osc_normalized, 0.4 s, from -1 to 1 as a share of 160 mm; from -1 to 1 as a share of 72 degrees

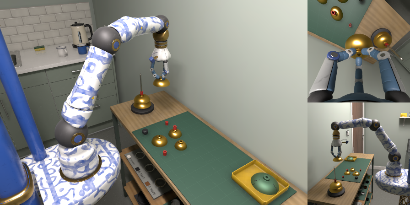R 556 130 257, 0 0 -100, 7 100 0, 17, tips 0 -16 147, 14 8 146, -15 9 146. Base. Camera -52 -680 706, 49 71 -51, 81 -58 -3

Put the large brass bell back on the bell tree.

[-0.099, 0.547, 0.108, -0.003, 0.000, 0.122, 0.98, 0.000, 0.000, 0.000, 0.000, 0.000, 0.000, 0.000, 0.000, 0.000, 0.000, 0.000, 0.000]
